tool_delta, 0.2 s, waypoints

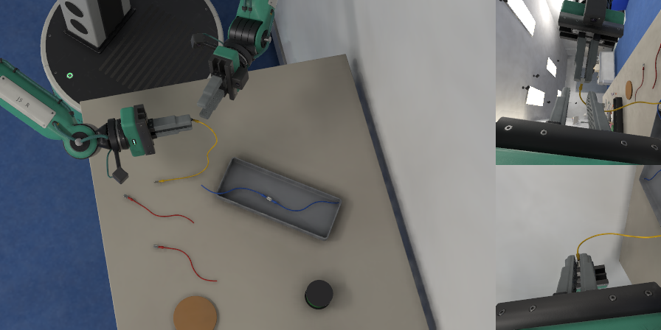R -66 1515 697, 98 -9 17, 13 97 -20, 7. L -28 1513 731, -43 -13 -89, 12 97 -20, 26. Camera 1703, 4 93 37, 100 -4 0

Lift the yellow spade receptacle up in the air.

R499500500500500500493 L500500501
